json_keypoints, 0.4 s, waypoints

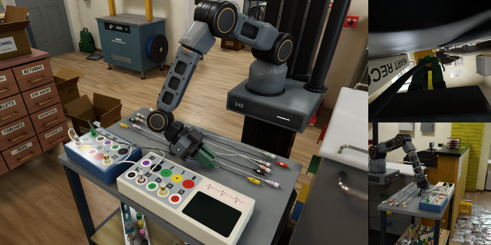R 492 2 879, -13 86 -49, -99 -15 0, 11. Base. Camera 1004 283 1372, -69 -50 -53, -59 81 1
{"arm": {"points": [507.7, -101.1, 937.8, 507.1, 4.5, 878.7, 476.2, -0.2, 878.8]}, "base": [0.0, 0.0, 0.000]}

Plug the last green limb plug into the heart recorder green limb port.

{"arm": {"points": [551.5, -70.7, 1073.5, 539.1, 0.0, 976.4, 513.5, -9.5, 976.5]}}
